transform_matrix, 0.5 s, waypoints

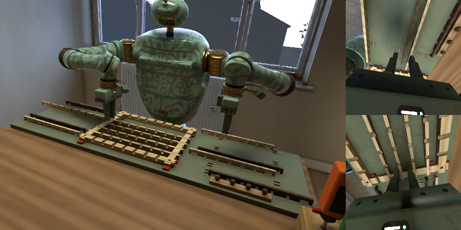R 504 -90 854, 1 1 -100, 100 0 1, 22. L 479 365 905, 0 0 -100, 100 0 0, 30. Base. Camera 1196 416 1231, -87 -30 -39, -36 93 8
right matrix: 0.000 1.000 0.008 0.504 1.000 -0.001 0.006 -0.090 0.006 0.008 -1.000 0.854; gripper: 0.022
left matrix: -0.001 1.000 -0.001 0.479 1.000 0.001 -0.002 0.365 -0.002 -0.001 -1.000 0.905; gripper: 0.030
base: 0.000 0.000 0.000

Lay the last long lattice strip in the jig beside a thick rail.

right matrix: 0.001 1.000 0.001 0.460 1.000 -0.001 0.002 -0.281 0.002 0.001 -1.000 0.855
left matrix: -0.001 1.000 -0.001 0.479 1.000 0.001 0.000 0.365 0.000 -0.001 -1.000 0.905
